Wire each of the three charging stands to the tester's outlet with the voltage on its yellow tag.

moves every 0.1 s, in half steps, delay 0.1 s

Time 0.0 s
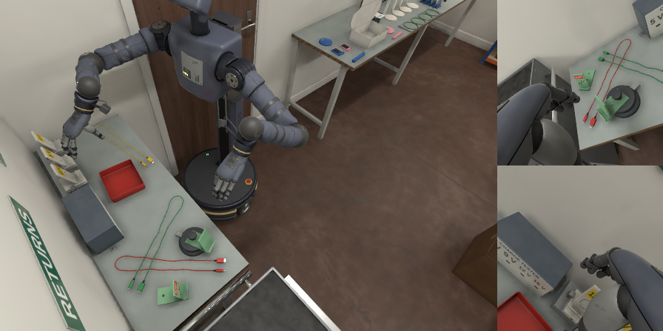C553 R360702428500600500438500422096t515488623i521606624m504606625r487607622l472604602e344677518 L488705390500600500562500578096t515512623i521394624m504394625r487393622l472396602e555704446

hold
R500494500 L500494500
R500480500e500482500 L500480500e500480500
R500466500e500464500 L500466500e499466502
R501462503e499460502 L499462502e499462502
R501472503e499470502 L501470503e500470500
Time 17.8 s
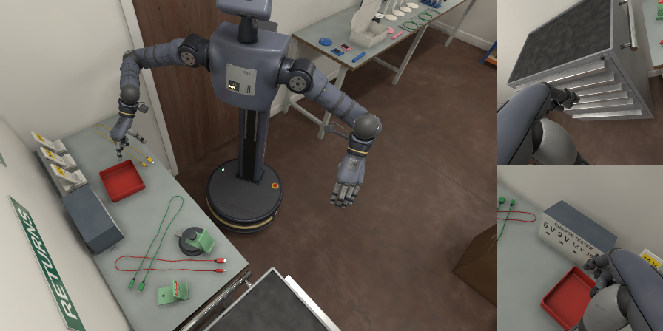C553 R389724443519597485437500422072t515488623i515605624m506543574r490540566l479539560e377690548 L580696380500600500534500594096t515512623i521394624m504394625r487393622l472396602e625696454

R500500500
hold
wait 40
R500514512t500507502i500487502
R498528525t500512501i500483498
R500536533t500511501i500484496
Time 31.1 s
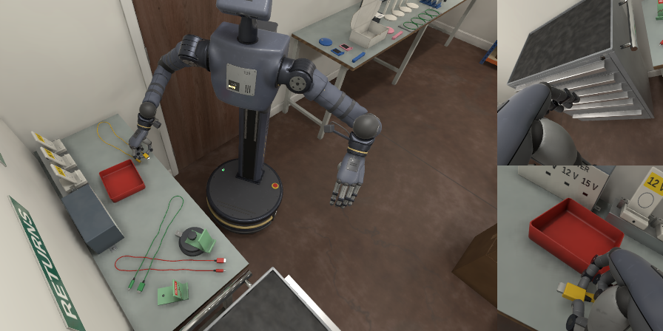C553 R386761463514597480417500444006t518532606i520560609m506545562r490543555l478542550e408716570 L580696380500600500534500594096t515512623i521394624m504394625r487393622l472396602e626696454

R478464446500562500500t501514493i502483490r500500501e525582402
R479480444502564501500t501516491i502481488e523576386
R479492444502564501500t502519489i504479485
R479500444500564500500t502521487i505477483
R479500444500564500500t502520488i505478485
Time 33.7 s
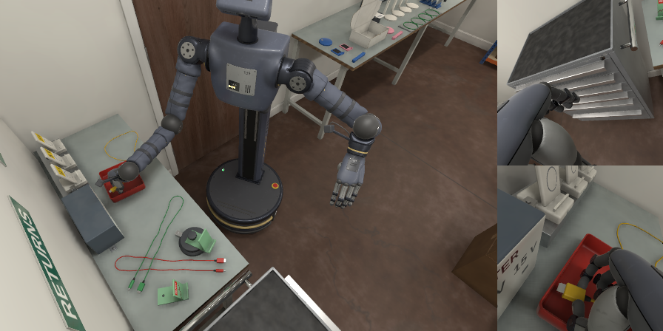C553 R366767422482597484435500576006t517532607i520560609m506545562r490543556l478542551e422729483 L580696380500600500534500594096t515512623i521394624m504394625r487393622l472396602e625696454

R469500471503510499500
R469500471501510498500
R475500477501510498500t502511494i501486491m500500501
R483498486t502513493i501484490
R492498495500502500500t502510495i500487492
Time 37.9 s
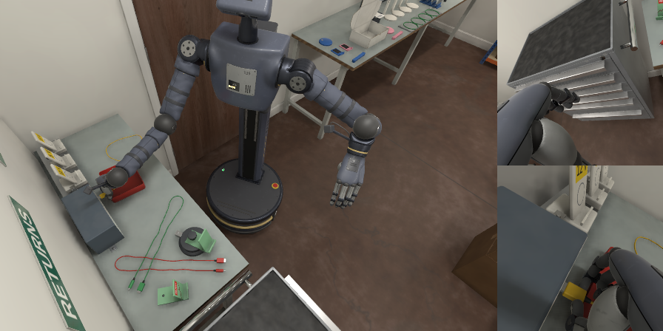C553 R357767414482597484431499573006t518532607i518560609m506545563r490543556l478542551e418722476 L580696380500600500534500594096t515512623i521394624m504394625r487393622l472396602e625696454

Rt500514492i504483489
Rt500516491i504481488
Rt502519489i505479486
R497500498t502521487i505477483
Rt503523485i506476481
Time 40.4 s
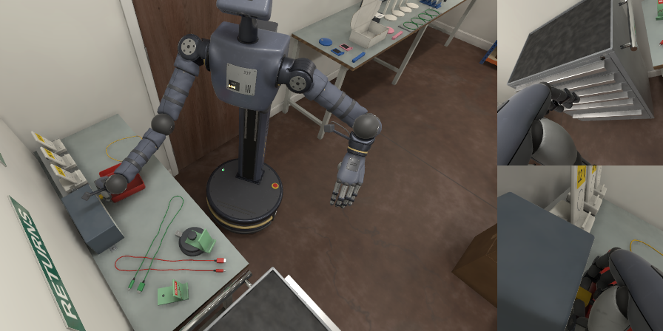C553 R355767412477597491435492576005t517533607i518560609m506545563r490543556l478542551e418715470 L580696380500600500534500594096t515512623i521394624m504394625r487393622l472396602e625696454

R487498499
hold
R490498496
R493498493
hold
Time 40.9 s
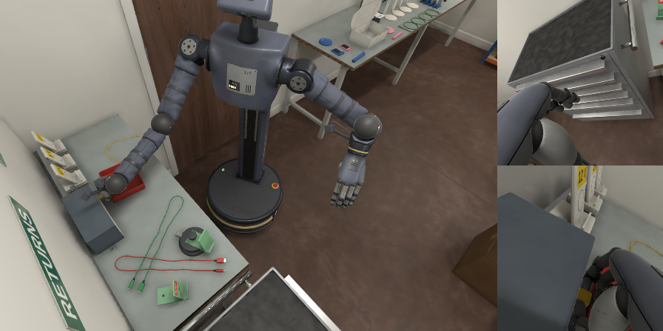C553 R355767412477597491435492575005t516532607i518560609m506545563r490543556l478542551e417716470 L580696380500600500534500594096t515512623i521394624m504394625r487393622l472396602e626696455

L497500498
R494498494
hold
R494498491
L498500499
hold
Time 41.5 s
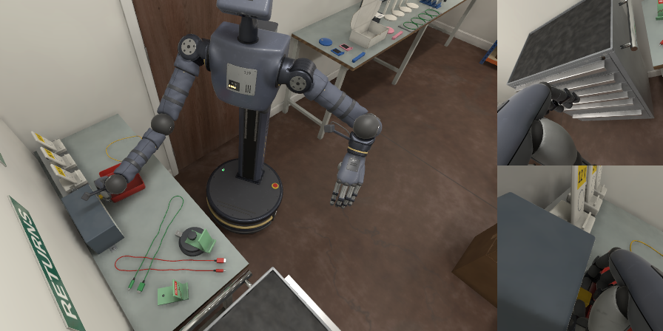C553 R355767412477597491435492575005t516532607i518560609m506545563r490543556l478542551e418715470 L580696380500600500534500594096t515512623i521394624m504394625r487393622l472396602e625696454

R493498493
R490496494
R488496492497498498500
R487496491
hold
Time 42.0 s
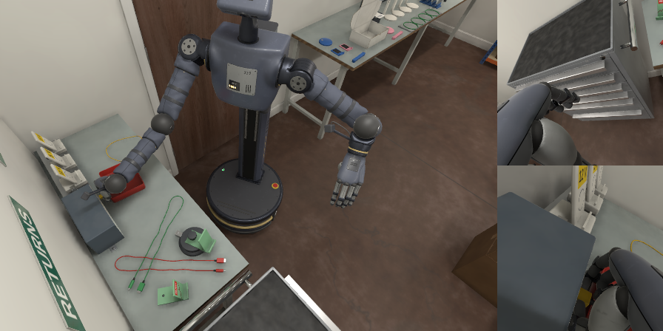C553 R355767412478597490434493575005t516532607i518560609m506545563r490543556l478542551e417716470 L580696380500600500534500594096t515512623i521394624m504394625r487393622l472396602e625696454

hold
hold
Rt506521487
hold
hold
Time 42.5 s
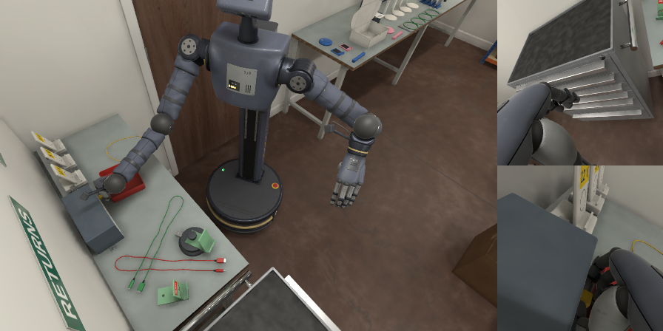C553 R354767412478597489434493575005t516533607i518560609m506545563r490543556l478542551e417715470 L580696380500600500534500594096t515512623i521394624m504394625r487393622l472396602e625696454

R489496495501500503500
R485494498
R485494498501500503500
R486494496501502503500
R491496492
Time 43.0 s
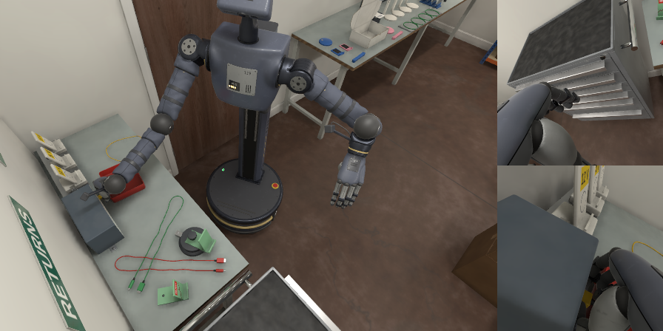C553 R354767412476597491435491575005t515532607i518560609m506545563r490543556l478542551e417715469 L580696380500600500534500594096t515512623i521394624m504394625r487393622l472396602e626696455

R496496488
hold
hold
R493494493
R492494495
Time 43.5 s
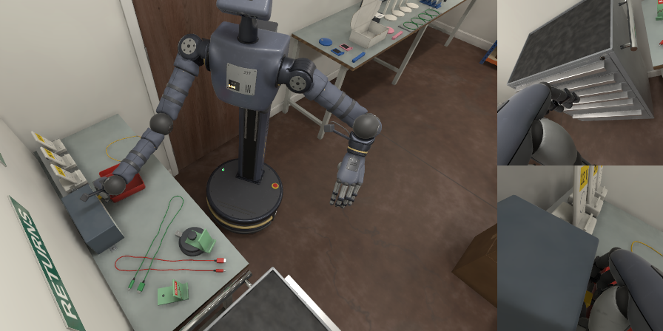C553 R354767411476597491435491576005t515533607i518560609m506545563r490543556l478542551e417714468 L580696380500600500534500594096t515512623i521394624m504394625r487393622l472396602e625696454

hold
hold
R490492494498498499500t507521487i505478484
R488492492497498498500
hold
hold
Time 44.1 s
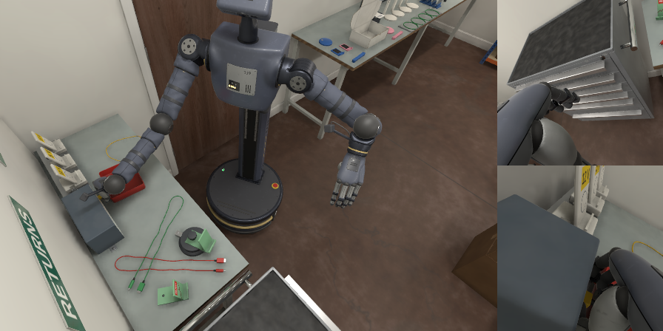C553 R354767411478597490434493575005t515532607i518560609m506545563r490543556l478542551e417714469 L580696380500600500534500594096t515512623i521394624m504394625r487393622l472396602e625696454

hold
R492494495496496500500
R495496497493494496500
R497498501492494495500
R501498503492494495500
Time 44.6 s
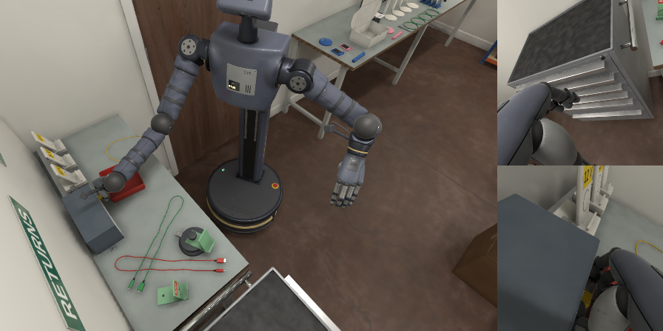C553 R354767412480597486432497573005t517532607i518560608m506545563r490543556l478542551e417718472 L580696380500600500534500594096t515512623i521394624m504394625r487393622l472396602e625696454

R501498503
R502498501
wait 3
R500500500t502512494i502488494
Rt499500500i500499500
R500500500500500500500t500498500i500501500
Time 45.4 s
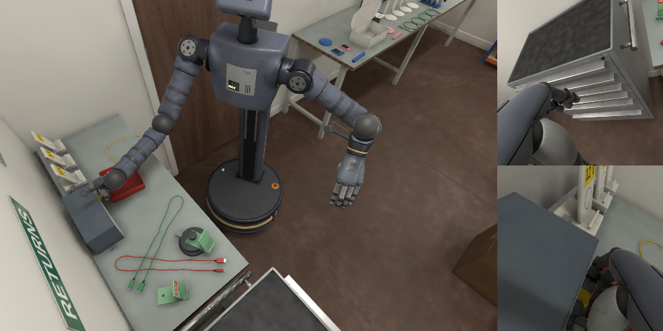C553 R354767412482597483430499572006t518532607i518560609m506545563r490543556l478542551e417719474 L580696380500600500534500594096t515512623i521394624m504394625r487393622l472396602e625696454

Rt500497500i500503500
Rt501496501i500503500
Rt500492501i499509499m500499503r500499502l500499501
R502494501t498486501i498516499m500499506r500497503l501497503
R502486504t496483508i497521510r500498506l501497504
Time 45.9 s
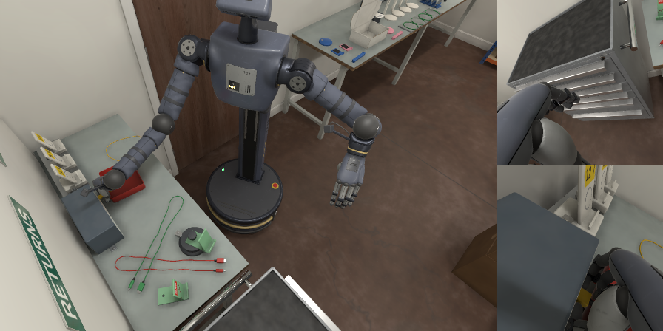C553 R354767412482597484430499572016t518525608i517567608m506545564r490542557l478542551e417719474 L580696380500600500534500594096t515512623i521394624m504394625r487393622l472396602e625696454

R506478506t496485510i498514510m500500506r500499504l501499504
R506470509t498491508i499509508m500500505r500500503l501500503
R508460517t498496504i500503503m500499505r500500502
R511454531500498500500t499499501r500500502l500500502e494522532
R516460553500496500500t501500500r500500502e493536555
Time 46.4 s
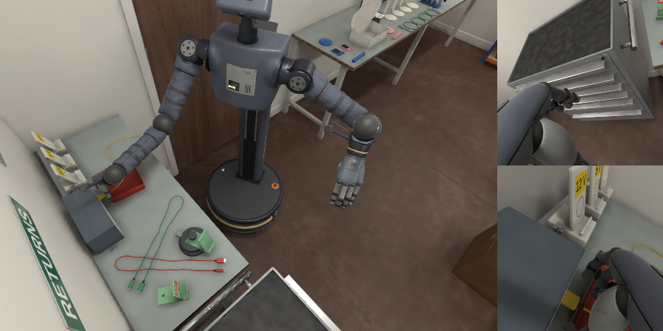C553 R356759415482597483430499572043t514507619i515586619m506544573r490541562l479540556e417723479 L580697380500600500534500594096t515512623i521394624m504394625r487393622l472396602e625696454

R518470576500494500500r500500502l500500502
R520482588501494498500r500500502
R518488594501492498500r500500502l500500502
R520498596501492498500
R523504595500492500500e533540583
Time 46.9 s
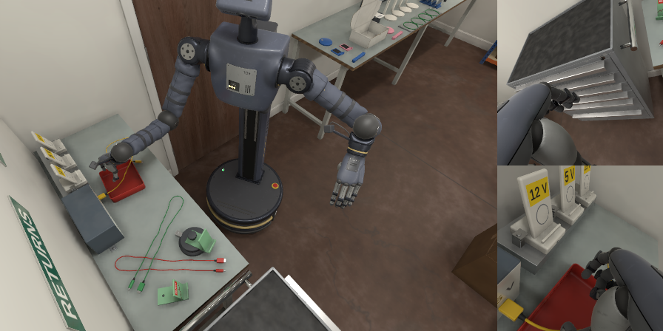C553 R361752437483597482426500567043t515507618i515587620m506543574r490541565l478539559e418735501 L580696380500600500534500594096t515512623i521394624m504394625r487393622l472396602e625696454

R523512591500494500500e559540568
R522518585500494500500e554532568
R518518576501494498500e535520572
R516516567501496498500e523512569
R514516556500496500500
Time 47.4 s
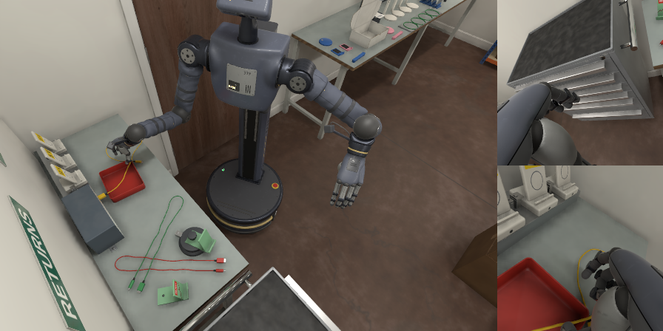C553 R367756461485597481422500562043t515507618i515587620m506543574r490541566l478540559e429742520 L580696380500600500534500594096t515512623i521394624m504394625r487393622l472396602e626696454

R511514545
R509510534502498501500
R507506526
R503504514
hold
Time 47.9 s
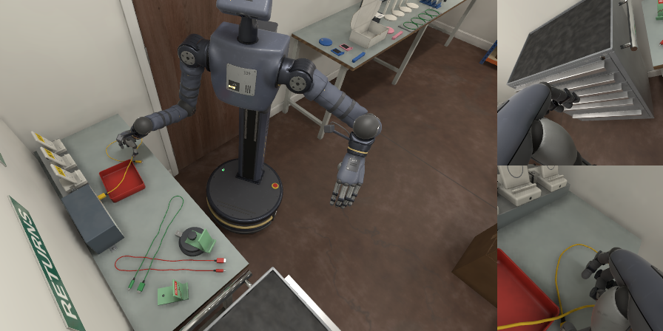C553 R369759470485597481420500561043t515507618i515587620m506543574r490541566l478540559e433743530 L580696380500600500534500594096t515512623i521394624m504394625r487393622l472396602e625696454

R500500500
hold
R500502500
R498518499
R497534498499498497500
R497544498
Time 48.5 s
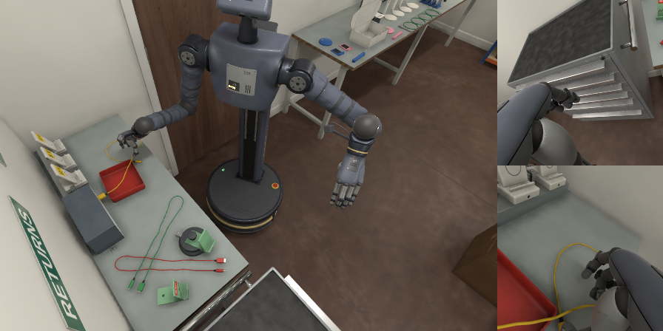C553 R369763470486597481420500560043t515507618i515587620m506543574r490541566l478540559e434743530 L580696380500600500534500594096t515512623i521394624m504394625r487393622l472396602e626696454

R497546498500500500500
R497544498e506500509
R498538499e502498508
R498528499e496498510
R499520502e491498511
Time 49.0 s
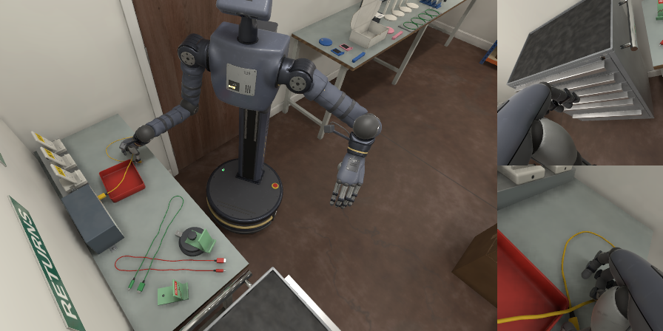C553 R369773469486597481420500560043t515507618i515587620m506543574r490541566l478540559e435743532 L580696380500600500534500594096t515512623i521394624m504394625r487393622l472396602e625696454

R498510511e495498516
R500502519e502498520
R498502525
R499500528
R498500525
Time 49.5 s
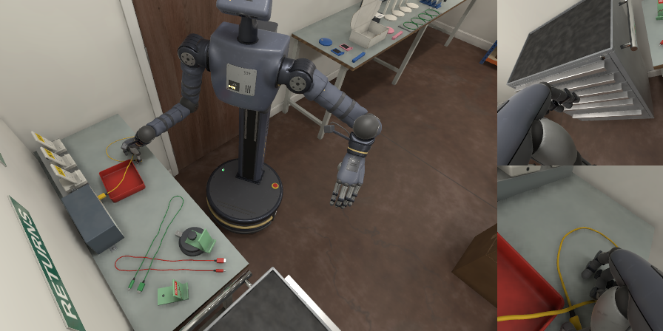C553 R368775473486597481420500560043t516507618i515587620m506543574r490541566l478540559e435742537 L580696380500600500534500594096t515512623i521394624m504394625r487393622l472396602e625696454

R499502521
hold
R500500504
Rt499500500
hold
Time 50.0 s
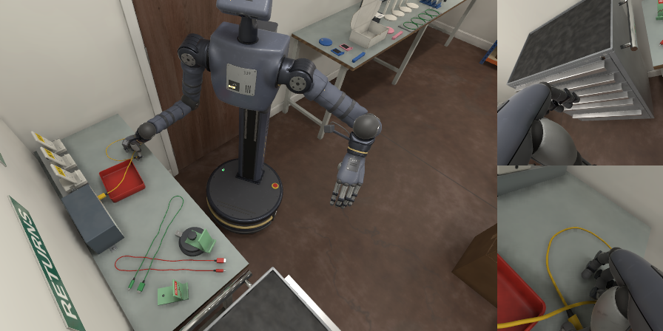C553 R368775477486597481420500560043t515507618i515587620m506543574r490541566l478540559e436742540 L580696380500600500534500594096t515512623i521394624m504394625r487393622l472396602e626696454

R500498500t499503497i500496494
R501484498t501511489i502488488
R499464497t501512489i501488489
R499444497500498500500t501510492i501490494
R500434496500494500500t501507497i501492499e475494498
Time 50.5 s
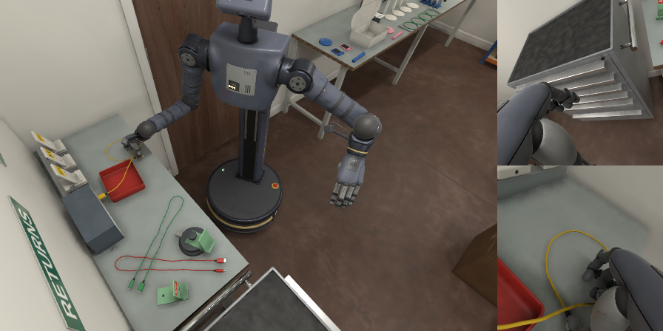C553 R368769476486597481420500560026t516518608i516575608m506543574r490541566l478540559e434742539 L580696380500600500534500594096t515512623i521394624m504394625r487393622l472396602e625696454

R500446496500474500500t501503499i501495500
R502468497500454500500i501496500
R501486498500442500500t500501500i500498500
R501494498500436500500t500502500
R501498498498436499500t501504500e472460582
